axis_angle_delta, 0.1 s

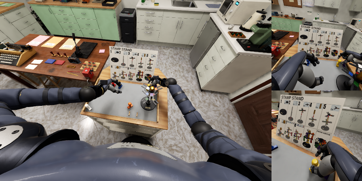R 605 -42 80, -6 53 -84, 99 11 0, 19, tips 15 23 124, 15 71 126, 6 44 74, -10 40 66, -21 39 60. L 444 165 211, 20 -64 -74, -95 -31 1, 42, tips 15 -18 124, 24 -75 125, 7 -75 125, -10 -40 66, -22 -40 59. Base. Head 8 57. Camera 119 10 715, 54 8 -84, 14 -99 0

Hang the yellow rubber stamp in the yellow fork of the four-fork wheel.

right position: -0.1 -0.1 -0.7; rotation: -0.60 -0.27 -0.76 0.1; gripper: 1.3; thumb: 0.0 0.4 0.0; index: 0.0 -0.6 0.0; middle: 0.0 0.0 0.0; ring: 0.0 0.0 0.0; little: 0.0 0.0 0.0
left position: 0.0 0.0 0.0; gripper: 4.2; thumb: 0.0 0.0 0.0; middle: 0.0 0.0 0.0; ring: 0.0 0.0 0.0; little: 0.0 0.0 -0.1
base: 0.0 0.0 0.0
